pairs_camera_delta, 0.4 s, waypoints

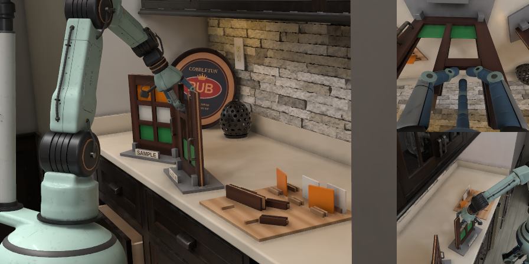R -38 -80 2127, 53 79 31, 16 -45 88, 18, tips 0 -17 146, 14 8 146, -16 9 147. Base. Camera 615, -5 -97 -22

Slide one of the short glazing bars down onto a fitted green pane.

position x=+4 y=+66 z=+16 rotation rx=+0.1 ry=-0.3 rz=+0.1 grip=+8 thumb thumb_x=+0 thumb_y=-3 thumb_z=+1 index index_x=+8 index_y=+6 index_z=+3 middle middle_x=+0 middle_y=+0 middle_z=+0 | base forward=+0 left=+1 turn_left=+0.0
